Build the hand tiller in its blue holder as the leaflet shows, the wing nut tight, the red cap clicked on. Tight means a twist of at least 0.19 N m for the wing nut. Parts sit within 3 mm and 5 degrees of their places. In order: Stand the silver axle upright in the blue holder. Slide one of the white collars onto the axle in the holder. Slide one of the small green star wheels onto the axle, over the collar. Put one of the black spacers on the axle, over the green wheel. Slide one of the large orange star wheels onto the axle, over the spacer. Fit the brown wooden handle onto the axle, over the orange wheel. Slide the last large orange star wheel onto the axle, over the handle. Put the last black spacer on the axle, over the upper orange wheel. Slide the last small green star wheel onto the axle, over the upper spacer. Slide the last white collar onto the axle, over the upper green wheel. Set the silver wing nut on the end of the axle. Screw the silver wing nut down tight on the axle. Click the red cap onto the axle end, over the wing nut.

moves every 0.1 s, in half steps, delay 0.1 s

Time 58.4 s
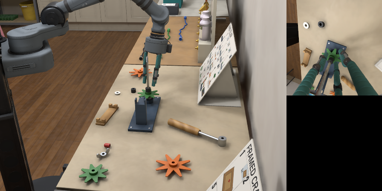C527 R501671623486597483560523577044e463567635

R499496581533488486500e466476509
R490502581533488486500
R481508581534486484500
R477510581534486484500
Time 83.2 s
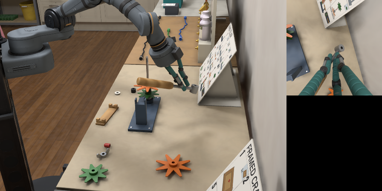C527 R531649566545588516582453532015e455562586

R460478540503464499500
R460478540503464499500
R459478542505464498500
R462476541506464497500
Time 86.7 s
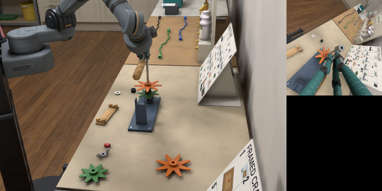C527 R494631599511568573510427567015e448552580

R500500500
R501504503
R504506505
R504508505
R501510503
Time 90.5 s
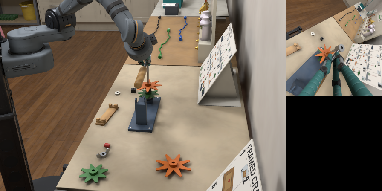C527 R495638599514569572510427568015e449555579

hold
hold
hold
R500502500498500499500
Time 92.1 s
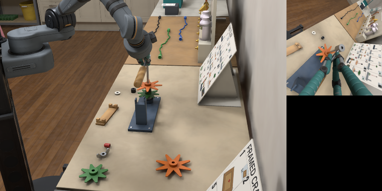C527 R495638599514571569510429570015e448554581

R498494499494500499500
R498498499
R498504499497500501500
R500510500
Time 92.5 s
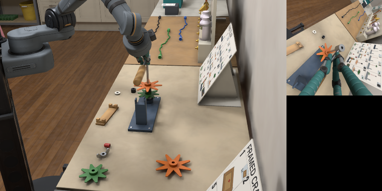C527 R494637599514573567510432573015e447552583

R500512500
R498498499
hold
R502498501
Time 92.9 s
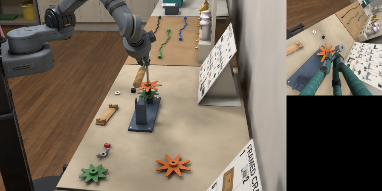C527 R494638599514573567510431572015e447553583

hold
hold
hold
R500498500497500501500
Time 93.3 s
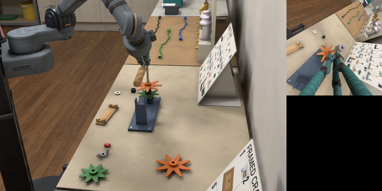C527 R494638599514573567510432573015e447552583

R500496500495502502500
R500494500
R501494498496500500500
hold
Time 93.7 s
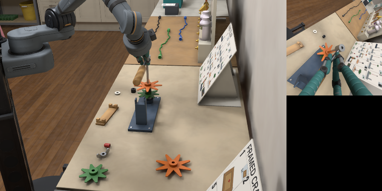C527 R494637599514575565511434574015e447551584

R500498500
R500500500499500502500
R498500499
hold
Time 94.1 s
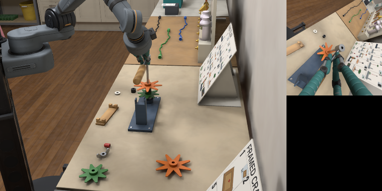C527 R495637599514575564511434575015e447551585

hold
R500498500
hold
R499498502
R499502502
R500504500
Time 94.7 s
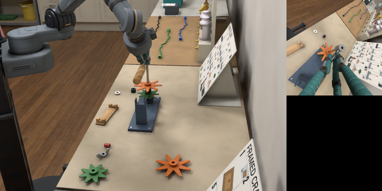C527 R494637599513575564511434575015e447551585

R500506500
R500508500
R498512499
R498516499
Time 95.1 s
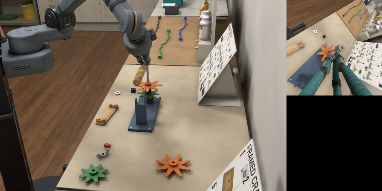C527 R494638599514575565511434574015e447552584

R502512501
R500508500
hold
hold
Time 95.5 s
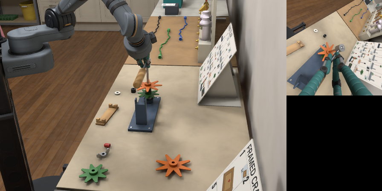C527 R494641599513575564511434575015e448553584

hold
R500504500
R500508500
R500510500
R498510499
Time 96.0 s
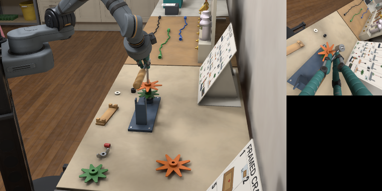C527 R494642599513575564511434575015e448553584

R498512499
R500512500
R500510500
R500508500
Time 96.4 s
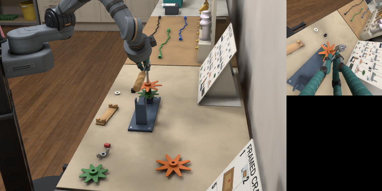C527 R494644599513575564511434575015e449555583

hold
hold
hold
R499506497
R500518500
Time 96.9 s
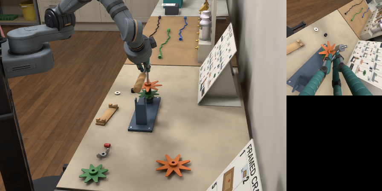C527 R494646599513575564511434575015e449555583

R500534500
R500546500
R499548497
R498546499
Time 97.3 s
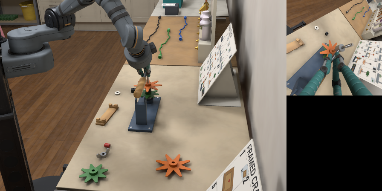C527 R494652599513575565511434574015e451559581

R498538499
R500530500
R500520500
R500512500498500499521
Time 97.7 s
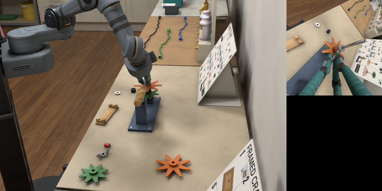C527 R494661599514575565511434574015e453565579

R500504500
R500500500500500500500
R500500500
hold
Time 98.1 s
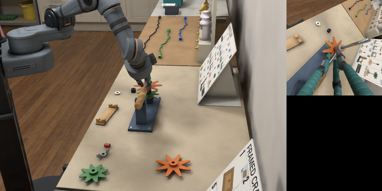C527 R494662599514575564511434575028e453566579

hold
hold
hold
R501492498
R505480496500502500500
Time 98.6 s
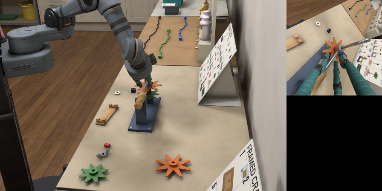C527 R494662599514575564511434575036e453566579

R514470483500508500500
R528466465501516498510
R547468443504524497500
R560474430505532498500
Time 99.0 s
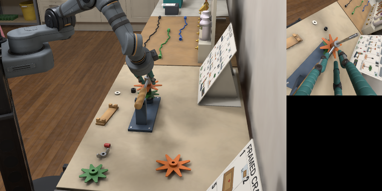C527 R499656594519575563517434573039e452563578

R563480421504536497500
R558486418504536497500
R543500412505536496500
R526514405503538495500
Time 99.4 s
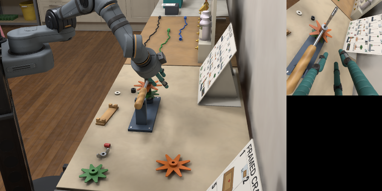C527 R511652577536573559533431565046e452565570

R510526401503538495500
R500532398502538496500
R497536396502538496500e472536455
R497536396502538496500e473538458
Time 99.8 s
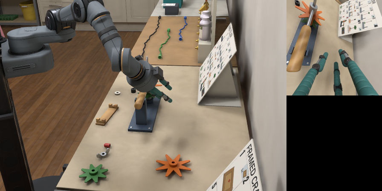C527 R514657556552570549548429552046e448571560

R496538398504538497500e474538459
R496536398502538496500e476536460
R495538395502538496500e475538466
R495538395502538496500
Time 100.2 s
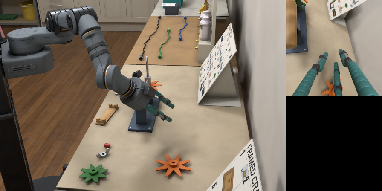C527 R513665534565568535558426535046e443579550

R497536396502538496500
R496540398504538497500
R497534401501538498500
R495532409501534498500
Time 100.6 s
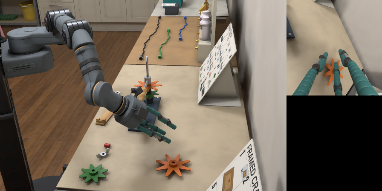C527 R513673512573565519563424516046e438589542

R496526432501526498500
R498518453501518498500
R501508478498510499500
hold
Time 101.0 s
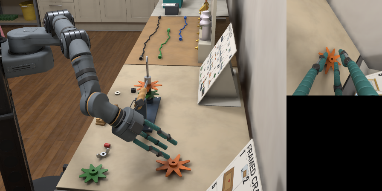C527 R512677498576564507564423504046e436595537

R499500502
hold
hold
hold
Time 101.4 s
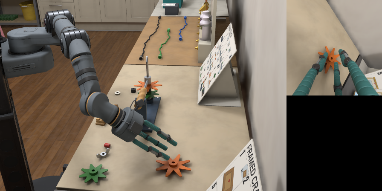C527 R512677498576564506564423505046e436596537

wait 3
R506506497
R510512494
R516522491
R520530488
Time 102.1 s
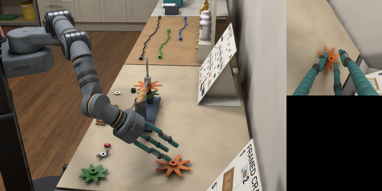C527 R513679497576564506564423505046e437597537

R519530490
R511528492
R504520497
R500512500
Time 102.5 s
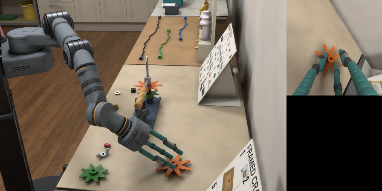C527 R517685496576564506564424505046e439604534

R500506500
hold
hold
R500504500499500502485
hold
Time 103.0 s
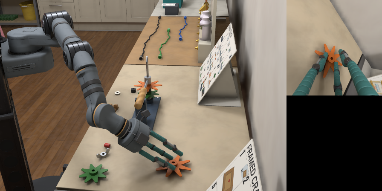C527 R517686496577564506564423505046e439605534

hold
hold
hold
hold
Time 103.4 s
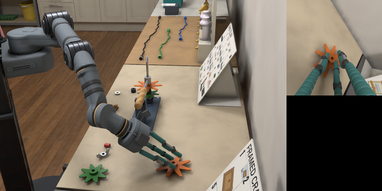C527 R517686496576565506564424505034e439605534

hold
R500502500500500500507
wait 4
R500490500
R501476503
R500456516500498500500
R499444536500496500500
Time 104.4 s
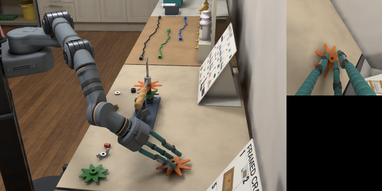C527 R517684495576564505564424505034e439603535

R496438557500492500500
R496438580503488499500
R494438592503486499500
R493438596502484501500
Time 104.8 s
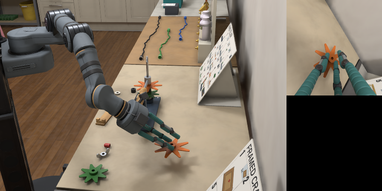C527 R516672507576564509564423508034e439590543

R492438598502484501500
R492440598502484501500
R493440596502484501500
R493440596502484501500
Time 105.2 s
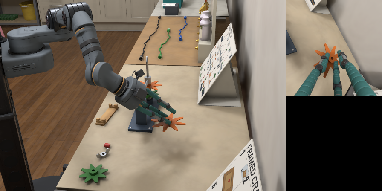C527 R514659527575564516563424514034e437575556

R493438596503484499500
R492438598501484498500
R492440598500484500500
R492440598502486501500
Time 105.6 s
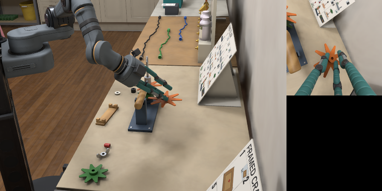C527 R512646548573564524561423521034e435562570

R492438598502486501500
R493440596502484501500
R492444598502484501500
R492452600503484499500
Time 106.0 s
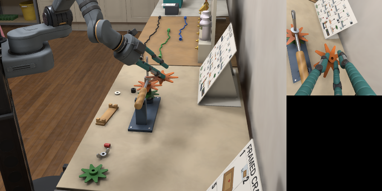C527 R510633568570565530559424527034e432550584

R490466606503484499500
R491480609502486501500
R492490607500486500500
R492494598500488500500
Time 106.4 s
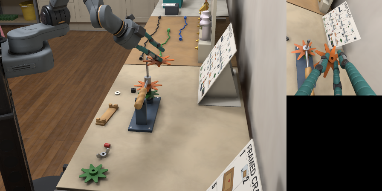C527 R508626590566564538556424532034e428542598

R494496574500490500500
R494498549
R497498523502496501500
hold
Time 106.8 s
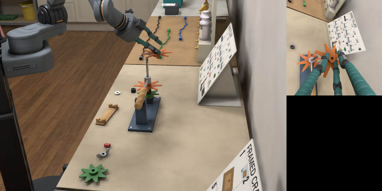C527 R506625607564565542554424536034e426540607

hold
hold
hold
hold
hold
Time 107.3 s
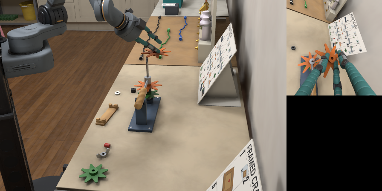C527 R506625608563565543554424536034e426540607

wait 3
R491500504
R478502506
R465502511
R457504513
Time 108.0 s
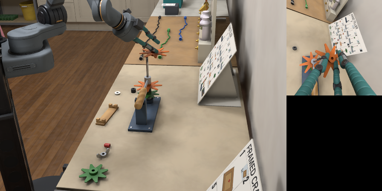C527 R503625609563564543553424536034e425539607

R456506515
R462506511
R478504506
R492504502
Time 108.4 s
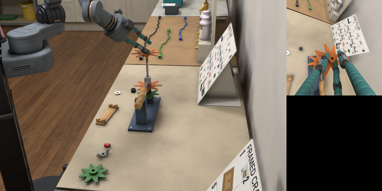C527 R495626611564564543553423536034e420537609

R497504501
hold
hold
hold
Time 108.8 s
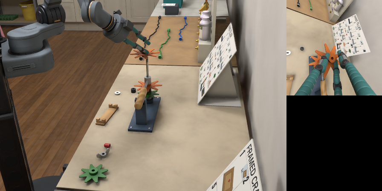C527 R494627611563565543554424536034e419537609

hold
R503504499
R504508500
R504510500
R500500500
